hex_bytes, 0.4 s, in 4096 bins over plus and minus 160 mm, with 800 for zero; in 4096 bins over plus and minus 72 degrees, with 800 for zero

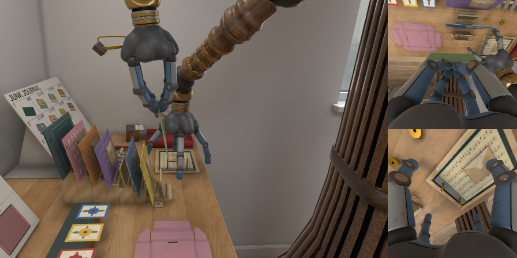R -35 390 861, -1 100 1, 99 1 13, 195, tips 0 -109 179, 108 0 179, 0 109 179, -109 0 179. L -77 146 634, 16 99 5, -81 10 57, 0, tips 0 10 178, 11 0 177, 0 -10 178, -11 0 178. Base. Camera 434, 2 30 95, 100 -6 0

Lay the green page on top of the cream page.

9B67B75868A374D7ED000800800800800800800800800800800800800628AAD8848686C96EFFFF800800800800800800800800800800800800800800800
